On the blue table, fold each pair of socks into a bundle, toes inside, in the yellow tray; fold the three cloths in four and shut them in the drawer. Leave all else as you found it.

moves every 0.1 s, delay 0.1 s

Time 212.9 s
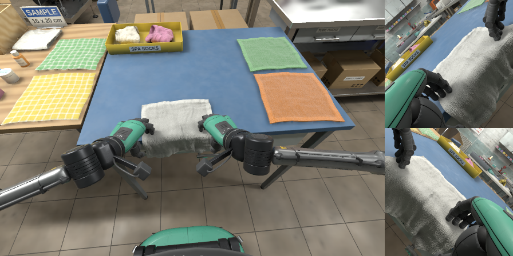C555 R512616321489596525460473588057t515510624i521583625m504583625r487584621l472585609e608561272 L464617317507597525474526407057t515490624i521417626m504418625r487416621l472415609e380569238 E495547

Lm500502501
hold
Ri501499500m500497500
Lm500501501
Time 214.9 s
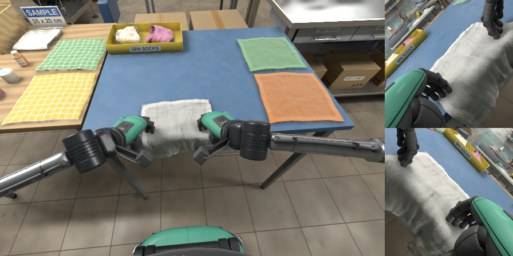C555 R512614323496599510458489590056t515510624i520582625m504580625r487584621l472585609e605558278 L464615319503599510473510404056t515490624i521418625m505418625r487416621l472415609e382570245 E495547

R498502512489501495500m500502501 L498502512488500503500
R498502514489500495500m500503501 L498502514488500503500m499497501
R498502515490500495500m500504501 L497502515490500503500
R498503516492500496500i500503501m500505501 L497503515492500502500i500498500
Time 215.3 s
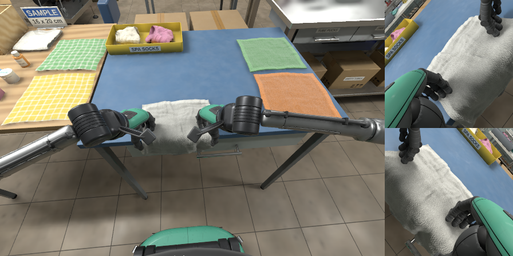C555 R512613327502600496458505591055t515510624i521581625m504580625r487584621l472585609e600557284 L464614323499600496473495404056t515490624i521419625m504418625r487416621l472415609e386571253 E495547

R498504515494500497500 L497504515494499502500m500497501
R498504515m499505501 L497504514496499501500i500497500
R498505515i500504500 L497505515m500496501
R498506515i500505500m500504501 L498505515
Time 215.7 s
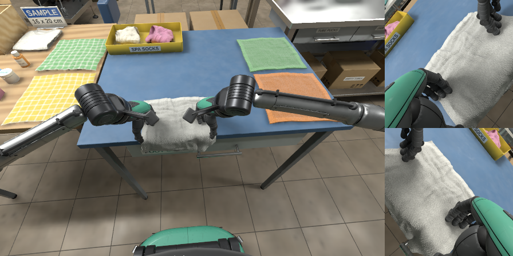C555 R511612332504600491458510590056t515510624i521581626m504582625r487584621l472585609e597556287 L463613328498600491474490404056t515490624i521418625m504418625r487416621l472415609e389572258 E495547

R498506514m500504501 L497505514i500497500
R499505513 L497506513
R499506512 L497506511
R499506509 L497505508m499496501
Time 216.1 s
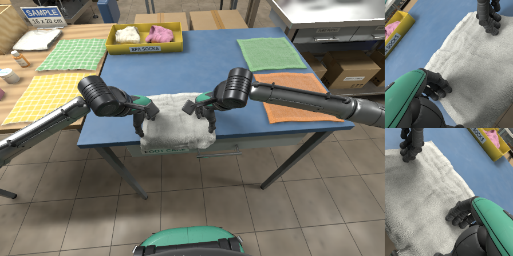C555 R511612337504600491458510590058t515510624i521583626m504583626r487584621l472585609e596556288 L463613333498600491474490404057t515490624i521417625m504418625r487416621l472415609e391572260 E495547

R499506506 L498505506
Rm500503500 L498506504
Ri500503499
R500506502
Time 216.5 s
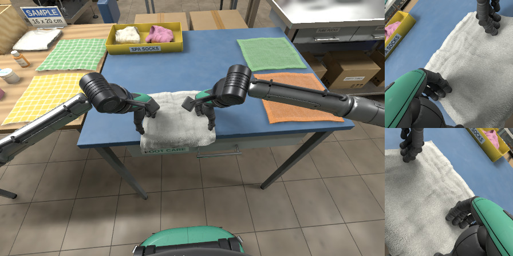C555 R511612338504600491458509590058t515510624i521584625m504584625r487584621l472585609e595556289 L463613334498600491474490404058t515490624i521416625m503417626r487416621l472415609e391572260 E495547

Lm500496500
Ri500501500 Li500499500
Rm500502501
hold
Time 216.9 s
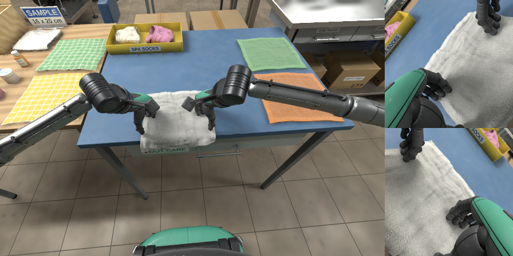C555 R511612338504600491458510590059t515510624i521584625m504584625r487584621l472585609e595556289 L463613334498600491474490404058t515490624i521417625m504416625r487416621l472415609e391572260 E495547

Ri500500501 Li500500501m501498501
hold
hold
hold
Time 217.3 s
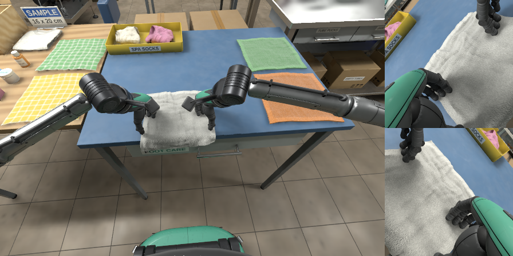C555 R511612338504600492458509590058t515510624i521584626m504583625r487584621l472585609e595556289 L463613334498600491474491404058t515490624i521417626m504416626r487416621l472415609e391572260 E495547

Rm500502501 Lm500499501
Ri499500500 Li500499500
R500503501t500495500i500505500m500507501r500505500l500505500 L498503500t500505500i500493499m500493500r500495500l500495500
R500498499500500500500t500491500i500510500m500512500r500509500l501506499 L497497499500500500500t500509500i500488499m500488500r500491500l500492499
R501493496502500501500i500511500m500513500 L497492496502500499500i500488499m500488500
R502490491506501503500m500509499l500503499e521491485 L497489490506500498500t500504500i500495500m500494500
R502491485510501504500i500500499m500500499r500501500 L498490485510499497500i500501500m500502499r500499500
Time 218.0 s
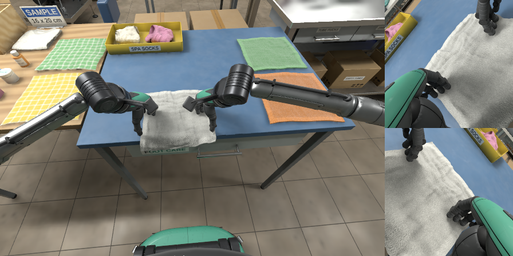C555 R511610336503600494458507591078t515502624i521594626m504596626r487592621l474588609e598555286 L463610332498600493474493404078t515498624i521405625m504404626r487408621l472407608e388571257 E495547

R502494482513501505500i500497500m500496500 L498495482513498496500i500503500
R503498482514502506500m500495500 L499499481515498496500m500503500
R503501483514502506500 L499501482516498496500i500501500
R502502484514502506500 L499501484515498496500m500501500
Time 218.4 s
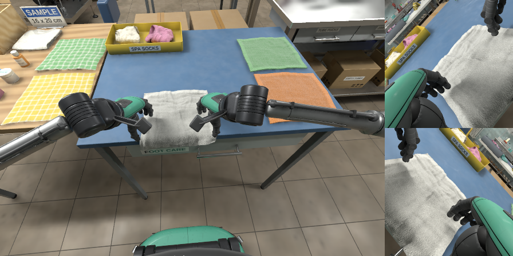C555 R513607329494598516461483591076t515501624i521592626m504592625r487593621l472593608e606556278 L463607324504598517477517404075t515498624i521408625m504407625r487408622l472407608e382569245 E495547

R501502485514502506500 L499502486515498496500
R500503487514502506500 L499503487515498496500e497503480
R500504488515502506500 L499505488515498496500e500505481
R500506489515502506500 L500506489516498496500e503510481
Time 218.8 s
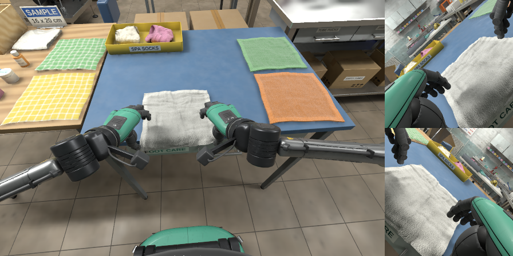C555 R514607324487593535466463586076t515501624i521592626m504592625r487593621l472593608e610560270 L463607320508593536481537409075t515498624i521408625m504408625r487408622l472407608e379568235 E495547

R500508490515502506500 L500509489516497496500e506514481
R499510491515503505500 L500510490516497497500
R499512491515503505500 L500512492516498497500
R499514492516502505500 L500514492516498497500
